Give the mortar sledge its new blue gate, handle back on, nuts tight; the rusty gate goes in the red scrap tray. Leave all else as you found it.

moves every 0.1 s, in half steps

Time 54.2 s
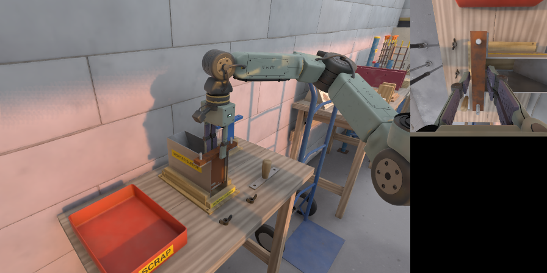C527 R506588400500600500429500571031e592538425

hold
hold
R500500502
hold
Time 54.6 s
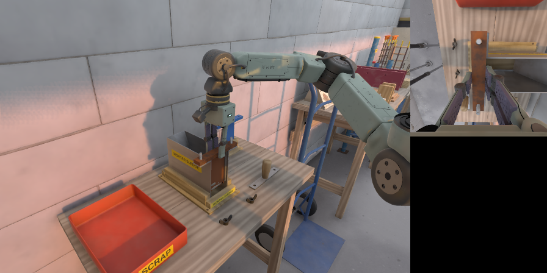C527 R506588400500600500429500571025e592538425

hold
R500498502
R500494502
R500488502
R500478502
R500474500
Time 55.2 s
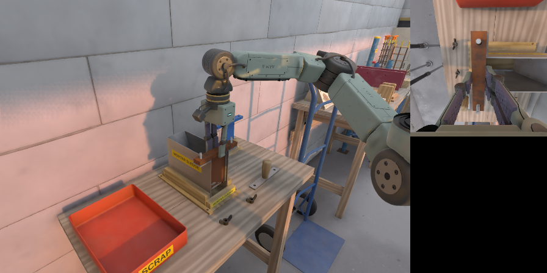C527 R506587400500600499429501571025e592538424

hold
R500482500
hold
hold
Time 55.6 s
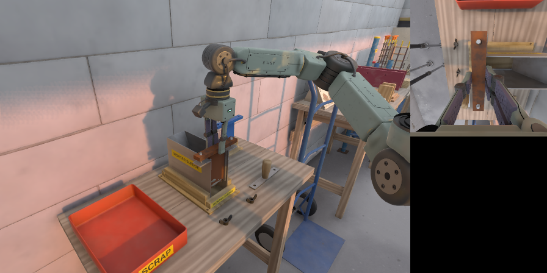C527 R506585400500600499429501571025e592537424

R500484500
R502470500
R502456500
R502446500
